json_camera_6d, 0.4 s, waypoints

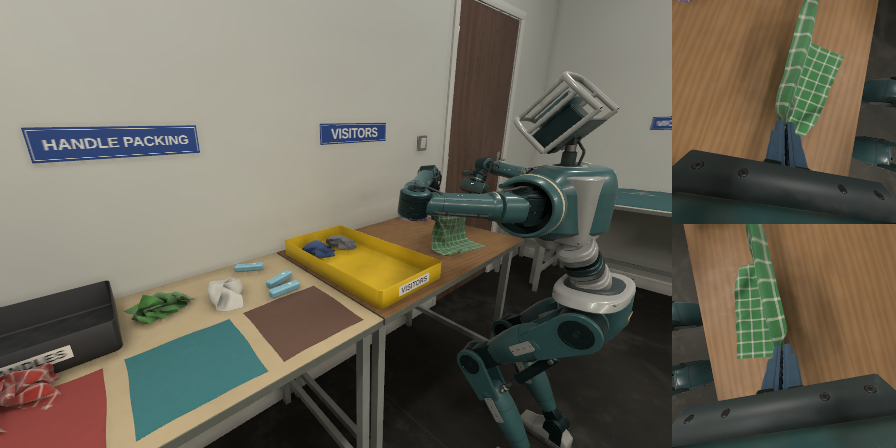R 586 -76 1375, -38 92 9, -58 -32 75, 2. L 402 -29 1232, 31 74 59, 64 30 -71, 2. Base. Camera 1287, -2 -95 -30
{"right": {"position": [0.586, -0.076, 1.375], "rotation": [-0.716, -0.232, -0.659, -0.585, -0.316, 0.747], "gripper": 0.002}, "left": {"position": [0.402, -0.029, 1.232], "rotation": [0.701, -0.600, 0.384, 0.642, 0.297, -0.707], "gripper": 0.002}, "base": [0.000, 0.000, 0.000]}

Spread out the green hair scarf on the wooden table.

{"right": {"position": [0.562, -0.051, 1.415], "rotation": [-0.722, -0.208, -0.660, -0.574, -0.353, 0.739], "gripper": 0.005}, "left": {"position": [0.380, -0.005, 1.273], "rotation": [0.712, -0.581, 0.395, 0.650, 0.331, -0.684], "gripper": 0.005}, "base": [0.000, 0.000, 0.000]}
